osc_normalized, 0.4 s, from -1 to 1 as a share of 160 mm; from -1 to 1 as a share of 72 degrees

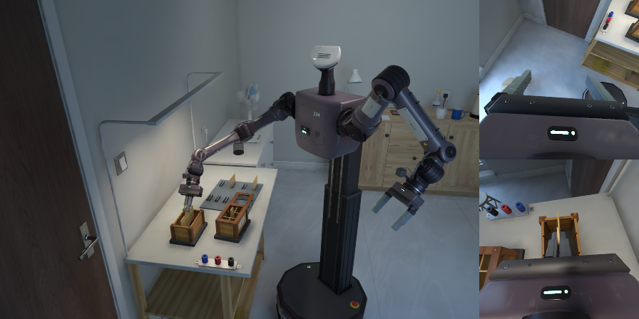R 663 -291 146, 55 50 -67, 67 -74 0, 3. L 269 511 377, 65 -21 -73, -38 -92 -8, 110. Base. Camera 1186 1094 1055, -47 -78 -41, -84 53 -4

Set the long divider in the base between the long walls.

[-0.003, 0.002, -0.188, 0.000, 0.000, 0.000, 1.00, 0.000, 0.000, 0.000, 0.000, 0.000, 0.000, -1.00, 0.000, 0.000, 0.000]
